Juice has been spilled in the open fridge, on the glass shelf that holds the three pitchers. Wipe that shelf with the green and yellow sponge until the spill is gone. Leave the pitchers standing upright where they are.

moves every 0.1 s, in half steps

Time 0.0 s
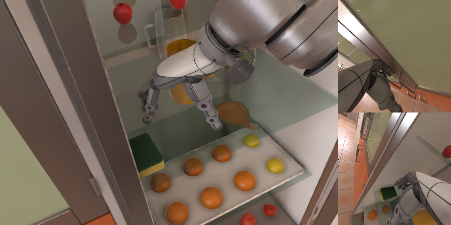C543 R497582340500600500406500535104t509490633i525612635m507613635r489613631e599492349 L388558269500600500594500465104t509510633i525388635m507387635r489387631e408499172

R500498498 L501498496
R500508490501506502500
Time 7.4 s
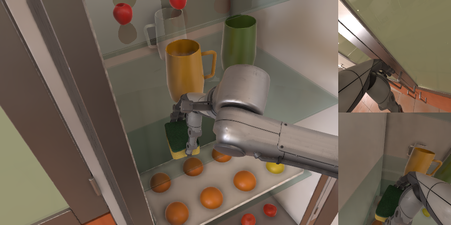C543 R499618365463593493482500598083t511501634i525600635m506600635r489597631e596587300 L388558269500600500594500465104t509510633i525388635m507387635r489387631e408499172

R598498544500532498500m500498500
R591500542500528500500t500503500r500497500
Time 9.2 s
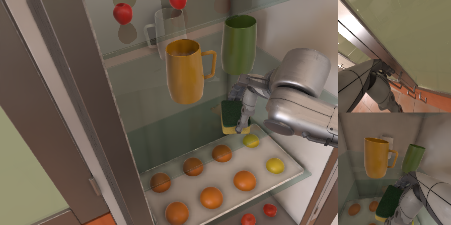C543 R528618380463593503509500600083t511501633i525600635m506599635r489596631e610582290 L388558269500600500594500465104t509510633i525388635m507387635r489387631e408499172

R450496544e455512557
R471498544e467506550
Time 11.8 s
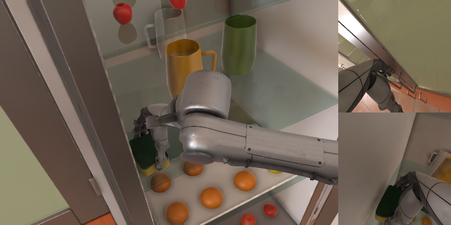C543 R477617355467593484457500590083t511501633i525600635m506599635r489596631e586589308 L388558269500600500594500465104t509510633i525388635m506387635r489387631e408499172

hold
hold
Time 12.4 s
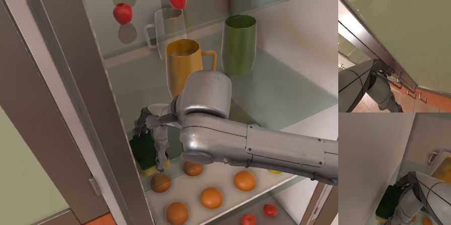C543 R477617354467593484457500590097t509494634i525607636m507607636r488604632e586589308 L388558269500600500594500465104t509510633i525388635m507387635r489387631e408499172

Rt499493499i500507499r500512499
Rr500507500
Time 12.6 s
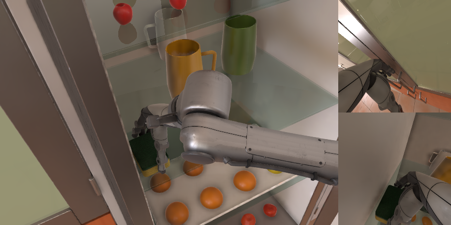C543 R477617354466593484457500590104t509490633i525612635m507612635r488612631e586589308 L388558269500600500594500465104t509510633i525388635m507387635r489387631e408499172

Rt500499500m500501500
hold
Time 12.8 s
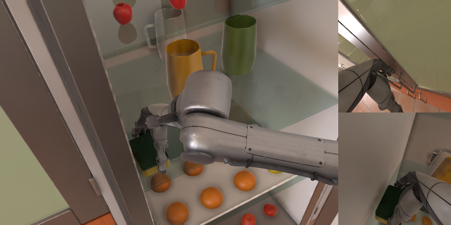C543 R477617355466593484457500590104t509489633i525612635m507613635r488614631e586589308 L388558269500600500594500465104t509510633i525388635m507387635r489387631e408499172

R501482496502500500500
R501456494504500501500
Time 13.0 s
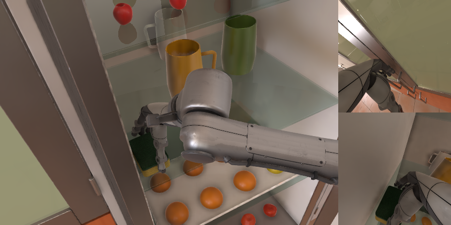C543 R477615354466593485457499590104t509490633i525612635m507613635r488613632e586589308 L388558269500600500594500465104t509510633i525388635m507387635r489387631e408499172

R506438485511500505500
R514434468521500507500
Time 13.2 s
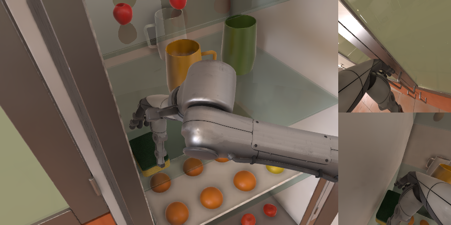C543 R477608353464593490457494590104t509490633i525612635m507613635r488613632e587589308 L388558269500600500594500465104t509510633i525388635m507387635r489387631e408499172

R522444452529500509500
R528460437531500507500e533514432
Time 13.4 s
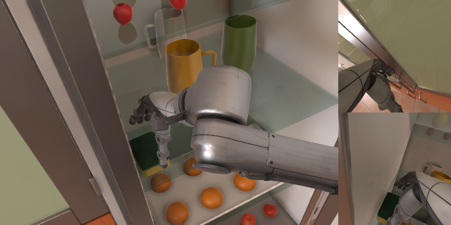C543 R480603348462592500458482589104t509490633i525612635m507613635r488613632e589590303 L388558269500600500594500465104t509510633i525388635m507387635r489387631e408499172

R532476425534502506500e536516410
R537486416534502506500
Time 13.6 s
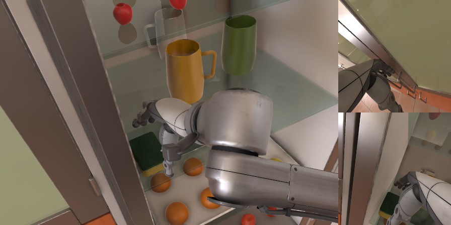C543 R483601341460591512459471586104t509490633i525612635m507613635r488613632e593591294 L388558269500600500594500465104t509510633i525388635m507387635r489387631e408499172

R537492414530502505500
R534496420524504502500
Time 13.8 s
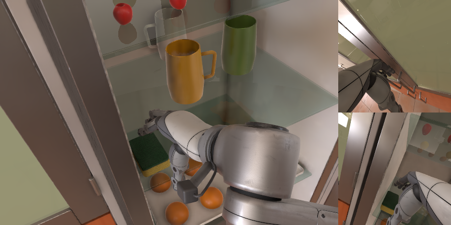C543 R487600332459589522460461583104t509490633i525612635m507613635r488613632e598592280 L388558269500600500594500465104t509510633i525388635m507387635r489387631e408499172

R525498440518502502500
R512500468
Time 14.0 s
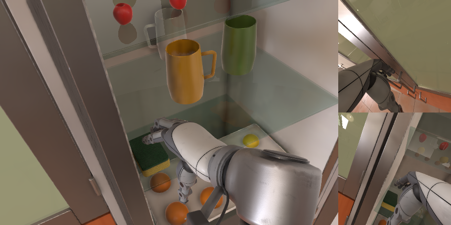C543 R489599327459587527461456581104t509490633i525612635m507613635r488613632e600592269 L388558268500600500594500465104t509510633i525388635m507387635r489387631e408499172

hold
hold
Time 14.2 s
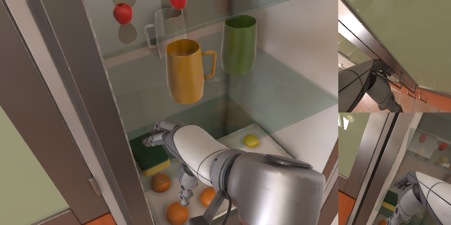C543 R489600327458587527461456581104t509490633i525612635m507613635r488613632e601591268 L388558269500600500594500465104t509510633i525388635m507387635r489387631e408499172

hold
hold
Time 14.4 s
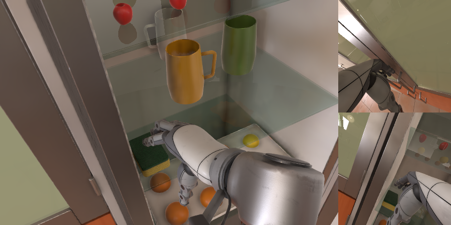C543 R489600327458587527461456581104t509490633i525612635m507613635r488613632e601591268 L388558269500600500594500465104t509510633i525388635m507387635r489387631e408499172

hold
hold
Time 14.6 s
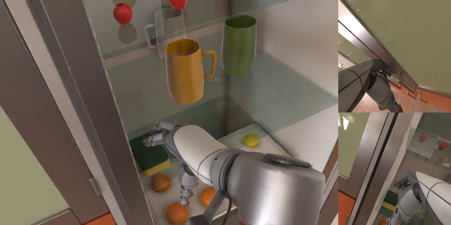C543 R489600327458587527461456581104t509490633i525612635m507613635r488613632e601591268 L388558269500600500594500465104t509510633i525388635m507387635r489387631e408499172

hold
hold
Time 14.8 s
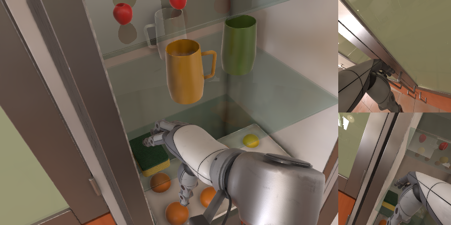C543 R489600327458587527461456581104t509490633i525612635m507613635r488613632e601591268 L388558269500600500594500465104t509510633i525388635m507387635r489387631e408499172

hold
hold
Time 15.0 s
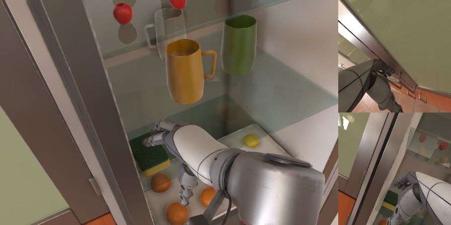C543 R489600327458587527461456581104t509490633i525612635m507613635r488613632e601591268 L388558269500600500594500465104t509510633i525388635m507387635r489387631e408499172

hold
hold
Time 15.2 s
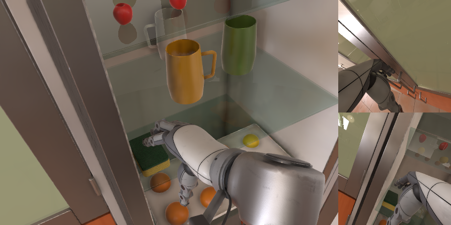C543 R489600327458587527461456581104t509490633i525612635m507613635r488613632e601591268 L388558269500600500594500465104t509510633i525388635m507387635r489387631e408499172

hold
hold
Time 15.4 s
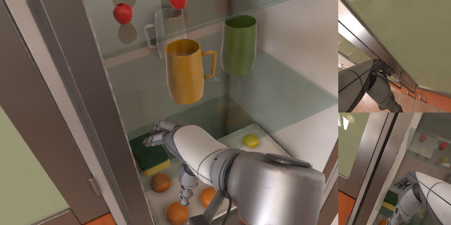C543 R489600327458587527461456581104t509490633i525612635m507613635r488613632e601591268 L388558269500600500594500465104t509510633i525388635m507387635r489387631e408499172

hold
hold
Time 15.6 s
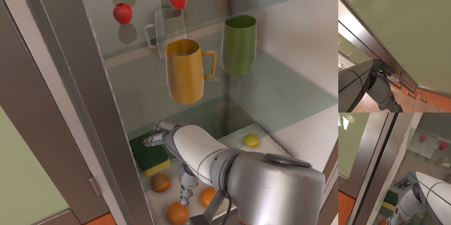C543 R489600327458587527461456581104t509490633i525612635m507613635r488613632e601591268 L388558269500600500594500465104t509510633i525388635m507387635r489387631e408499172

done
